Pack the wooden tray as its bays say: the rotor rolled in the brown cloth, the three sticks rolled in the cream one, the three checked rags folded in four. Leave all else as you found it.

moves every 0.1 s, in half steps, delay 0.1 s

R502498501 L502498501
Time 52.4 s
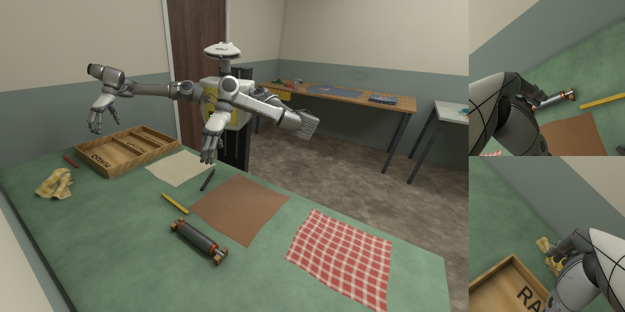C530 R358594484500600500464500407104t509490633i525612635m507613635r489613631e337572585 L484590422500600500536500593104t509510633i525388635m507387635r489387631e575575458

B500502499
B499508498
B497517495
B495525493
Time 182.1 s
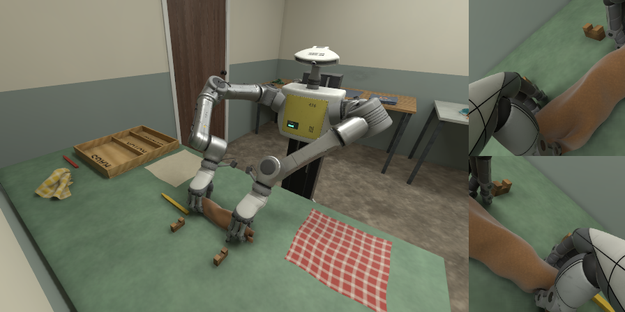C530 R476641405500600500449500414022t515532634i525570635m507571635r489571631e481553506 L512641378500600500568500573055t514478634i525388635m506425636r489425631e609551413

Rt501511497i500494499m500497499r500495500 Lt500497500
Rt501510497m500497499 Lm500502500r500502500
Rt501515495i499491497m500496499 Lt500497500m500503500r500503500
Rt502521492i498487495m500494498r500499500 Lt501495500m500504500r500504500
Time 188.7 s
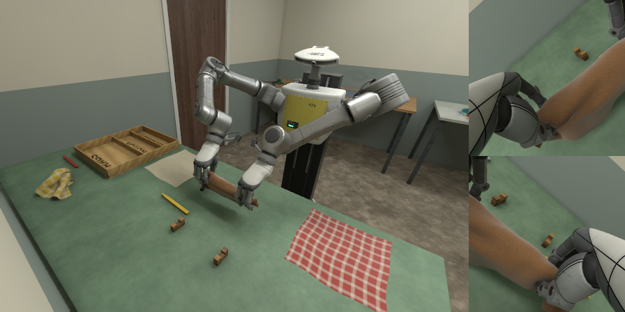C530 R479621422500600500448500415003t518544633i524563635m506563635r489559632e477534522 L517621394500600500568500573006t518453634i523422634m501441639r487433632e617533416

R508484536t503525488i499483493 L501482538t504470485
R508484539t503525488 L501484541t504470485
R508486539t503525488 L503484542t504470485
R508488542t503525488 L500486543t504470485
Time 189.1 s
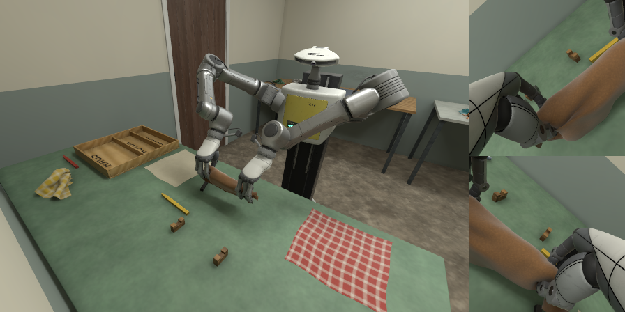C530 R480620429500600500448500415002t518544633i524563635m506562635r489559632e475531528 L517620402500600500568500573006t518453634i523422634m501441639r487433632e617530417

R509490540t503525488 L499486540t504470485
R508490526t503525488 L498488529t504470485
Rt503525488 Lt504470485
Rt503525488 Lt504470485
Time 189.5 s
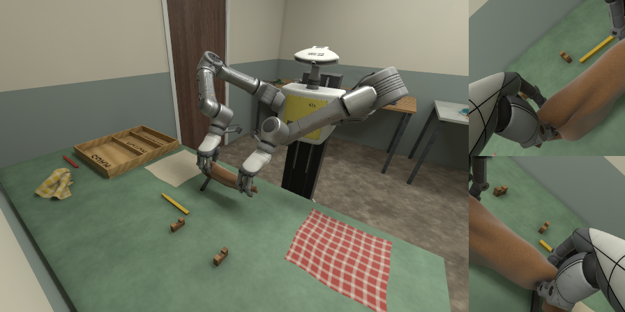C530 R480619437500600500448500415002t518544633i524563635m506562635r489559632e474530534 L517620409500600500568500573006t518453634i523422634m501441639r487433632e616529418

Rt503525488 Lt504470485
R507490500t503525488 Lt504470485
Rt503525488 Lt504470485
Rt503525488 Lt504470485
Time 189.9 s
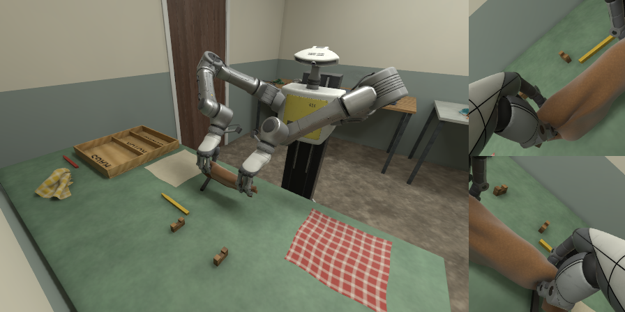C530 R480620437500600500448500415002t518544633i525563635m506562635r489559632e474530535 L517620409500600501568499573006t518453634i523422634m501441639r487433632e616529418

Rt503525488 L500488503t504470485
Rt503525488 Lt504470485
Rt503525488 Lt504470485 B500499500
Rt503525488 Lt504470485 B500494500
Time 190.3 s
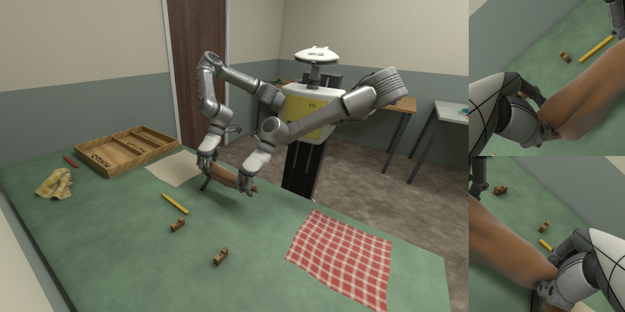C530 R480620437500600500448500415002t518544633i525563635m506562635r489559632e473530535 L517620409500600501568499573006t518453634i523422634m501441639r487433632e616529418

Rt503525488 Lt504470485 B500485500
Rt503525488 Lt504470485 B500475499
Rt503525488 Lt504470485 B499467499
Rt503525488 Lt504470485 B499459498
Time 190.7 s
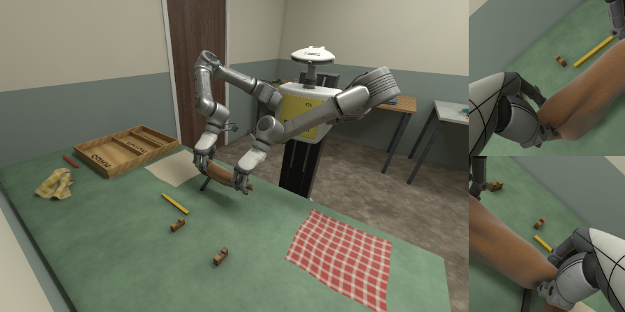C530 R474619441499600500447500415002t518544633i525563635m506562635r489559632e469530538 L512620413500600501568499573006t518453634i523422634m501441639r487433632e611529422

Rt503525488 Lt504470485 B499451498
Rt503525488 Lt504470485 B500445498
Rt503525488 Lt504470485 B499440498
Rt503525488 Lt503470485 B499436498
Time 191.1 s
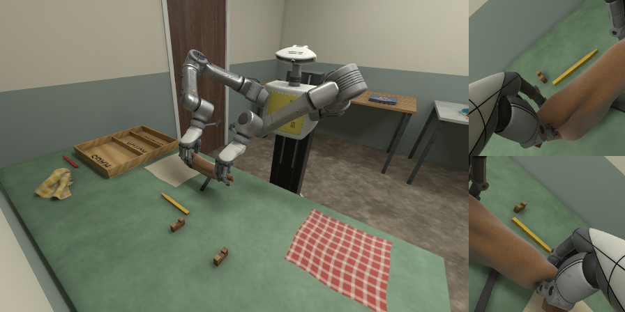C530 R456619455500600500447500415002t518544633i525563635m506562635r489559632e453530551 L493620427500600501569499573006t518453634i523422634m501441638r487433632e594529434

Rt503525488 Lt503470485 B499432498
Rt503525488 Lt503470485 B499429497
Rt503525488 Lt503470485 B499429497
Rt503525488 Lt503470485 B499428497
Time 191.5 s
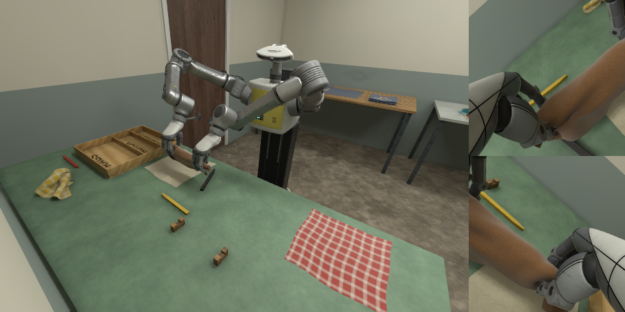C530 R432620473500600500446500416002t518544633i525563635m506562635r489559632e430530569 L469620445500600501569499572006t518453634i523422634m501441638r487433632e571529451

Rt503525488 Lt503470485 B499430497
Rt503525488 Lt503470485 B499433498
Rt503525488 Lt503470485 B499437498
Rt503525488 Lt503470485 B499441498
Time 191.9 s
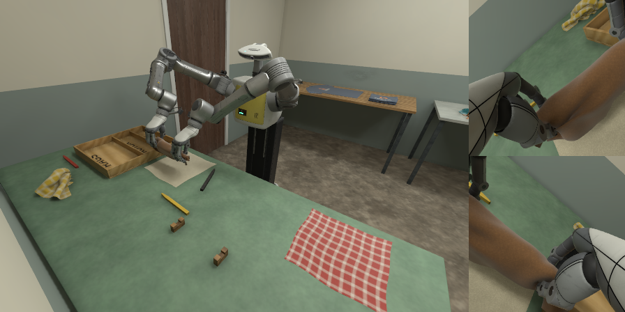C530 R407620492500600500446500416002t518544633i525563635m506562635r489559632e406530588 L444620464501600501570499572006t518453634i523422634m501441638r487433632e546529469

Rt503525488 Lt503470485 B499447498
Rt503525488 Lt503470485 B500454498
Rt503525488 Lt503470485 B500461499
Rt503525488 Lt504470485 B500470499
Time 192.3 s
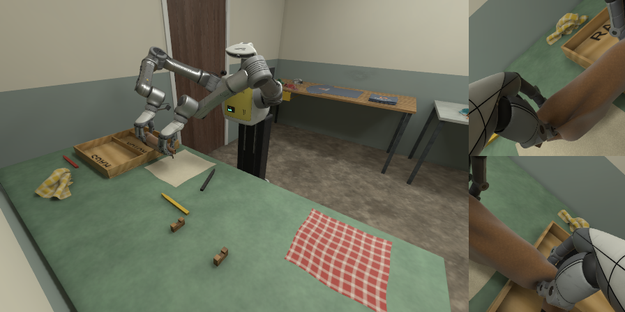C530 R389620506500600500445500416002t518544633i525563635m506562635r489559632e387530603 L426620478501600500570499571006t518453634i523422634m501441638r487433632e527529483

Rt503525488 Lt503470485 B499478499
Rt503525488 Lt503470485 B500488499
Rt503525488 Lt503470485
Rt503525488 Lt503470485
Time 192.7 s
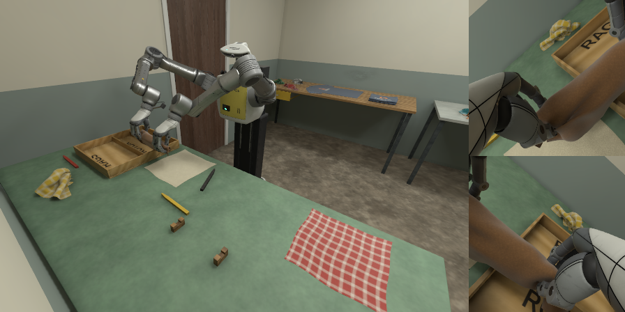C530 R383620512500600500445500416002t518544633i525563635m506562635r489559632e379530609 L419620483501600500570499571006t518453634i523422634m501441638r487433632e519529489

Rt503525488 Lt503470485
Rt503525488 Lt503470485
R505490504498498499500t503525488 Lt503470485
Rt503525488 Lt503470485
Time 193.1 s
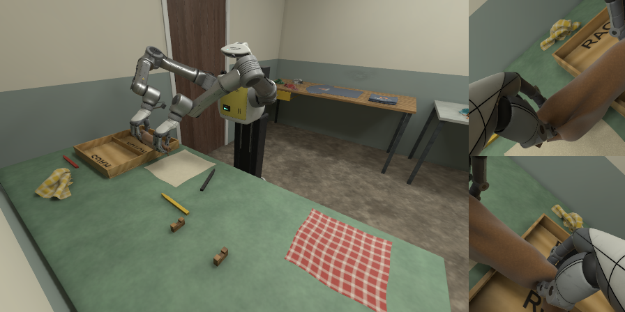C530 R383620511500600500445500416002t518544633i525563635m506562635r489559632e379530609 L420620482500600501570499571006t518453634i523422634m501441638r487433632e519529489

Rt503525488 Lt503470485
Rt503525488 Lt504470485
Rt503525488 Lt504470485
Rt503525488 Lt503470485
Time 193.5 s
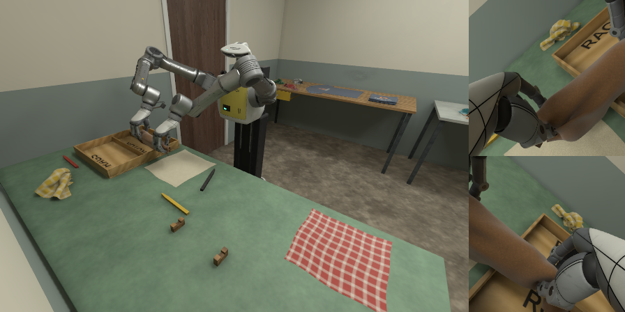C530 R383619511500600500445500416002t518544633i525563635m506562635r489559632e379530609 L420620482500600501570499571006t518453634i523422634m501441638r487433632e518529489

R504490501t503525488 Lt503470485
R493490510t503525488 L485490513t503470485
R477490520t503525488 L470490525t503470485
R466492527t503525488 L459490534t503470485
R464492530t503525488 L458488535t503470485
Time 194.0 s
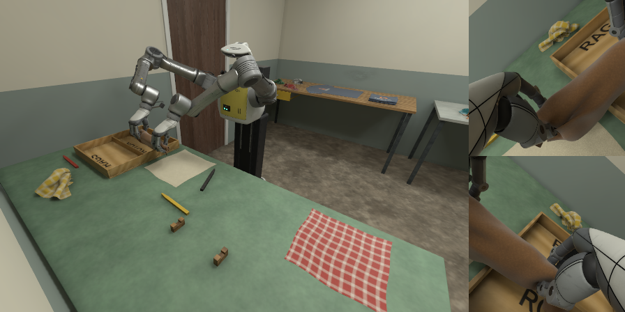C530 R380619513500600500445500416002t518544633i525563635m506562635r489559632e378530612 L417620484500600501570499571006t518453634i523422634m501441638r487433632e516530490

R467492530t503525488 L459488534t503470485e452502526
R468490528t503525488 L462488533t503470485
R469490527t503525488 L463488532t503470485
R469490527t503525488 L463488532t503470485
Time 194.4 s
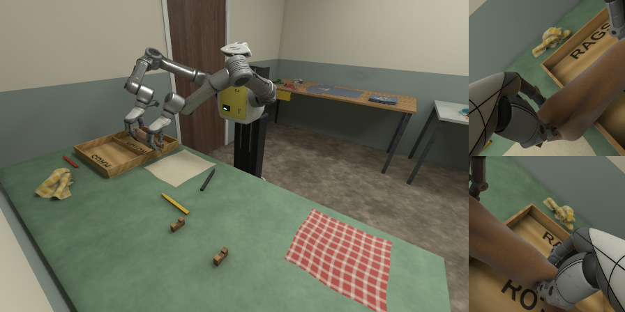C530 R371620519500600500445500416002t518544633i525563635m506562635r489559632e375532620 L408620491501600501570499571006t518453634i523422634m501441638r487433632e507530494

R469490527t503525488 L463490532t503470485
R469490527t503525488 L462490533t503470485
R469490527t503525488e494506524 L463490532t503471485e460506529
R471490528t503525488 L464488530t503471485
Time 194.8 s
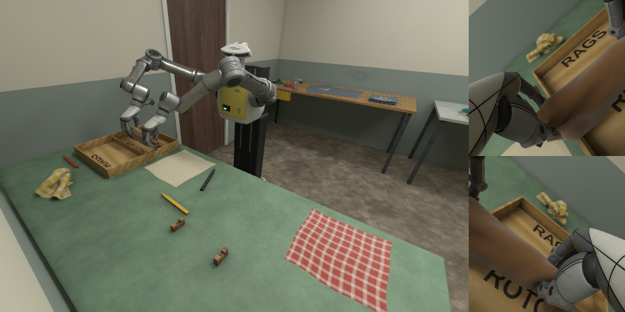C530 R363620525500600500445500416002t518544633i525563635m506562635r489559632e373534627 L400620497501600501570499571006t518453634i523422634m501441638r487433632e500532498

R472490526t503525488 L464488530t503471485
R470490525t503525488 L464488530t503471485
R470492525t503525488 L466490532t503471485
R472492526t503525488 L466490532t503471485
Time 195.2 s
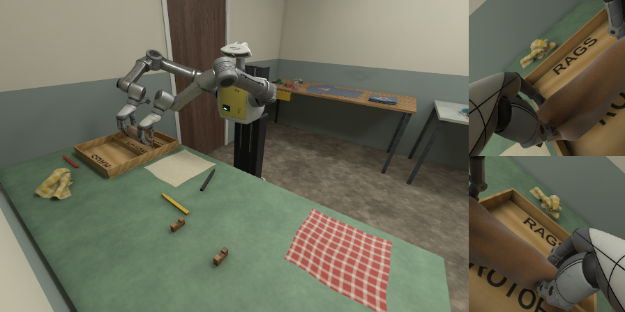C530 R356620531500600500445500416002t518544633i525563635m506562635r489559632e372536633 L393620503501600501570499571006t518453634i523422634m501441638r487433632e493533504

R471492528t503525488 L464492533t503471485
R471494528t503525488 L463494532t503471485e460516535
R471504528t503525488 L464502533t503471485e459520537
R471510528t503525488 L464508533t503471485e462526533
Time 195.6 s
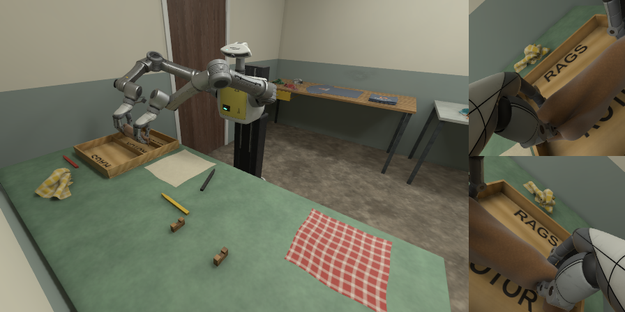C530 R348621537500600500445500416002t518544633i525563635m506562635r489559632e371538639 L385621509501600501570499571006t518453634i523421634m501441638r487433632e486536509

R481514521t503525488 L475512526t503471485
R494514511t503525488 L489512514t503471485
R506514502t503525488 L498512506t503471485
R510512500t503525488 L502512504t503471485
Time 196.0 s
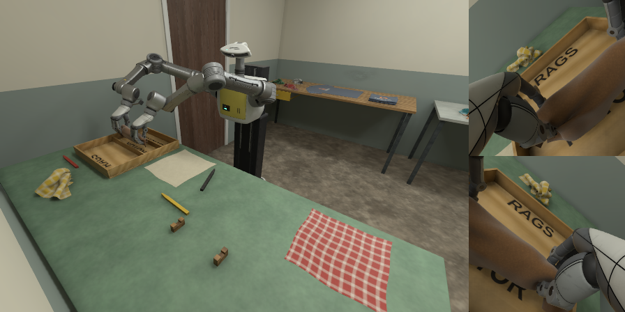C530 R342625541501600500445500416002t518544633i525563635m506562635r489559632e370541642 L380625513501600500570499571006t518453634i523421634m501441638r487433632e481540513

R510510500t503525488 L502510504t503471485
R510510500t503525488 L502508504t503471485
R509508502t503525488 L502508504t503471485
R509508502t503525488 L502506504t503471485
